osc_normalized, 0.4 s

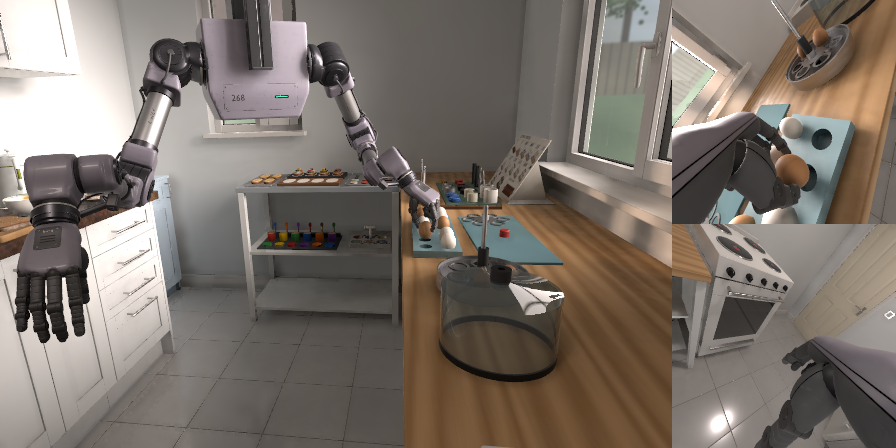R 592 -425 986, 0 0 -100, 100 0 0, 96, tips 15 -12 123, 26 105 124, 5 106 125, -16 106 122, -40 102 103. L 250 436 917, -6 16 -98, -88 -47 -2, 22, tips 14 -21 124, 23 -71 126, 5 -43 69, -11 -40 61, -27 -38 56. Base. Camera 1282 -264 1276, -90 35 -27, 37 93 -4

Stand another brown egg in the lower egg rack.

[0.000, 0.000, 0.000, 0.000, 0.000, 0.000, -1.00, 0.000, 0.000, 0.000, 0.000, 0.000, 0.000, 0.000, 0.000, 0.000, 0.000, 0.000, 0.000, 0.000, 0.000, 0.000, 0.358, 0.023, 0.262, -0.039, -0.003, -0.088, 0.86, 0.000, 0.000, 0.000, 0.000, 0.000, 0.000, 0.000, -0.001, -0.027, 0.000, -0.007, -0.017, 0.000, -0.007, -0.014, 0.000, 0.000, 0.000]
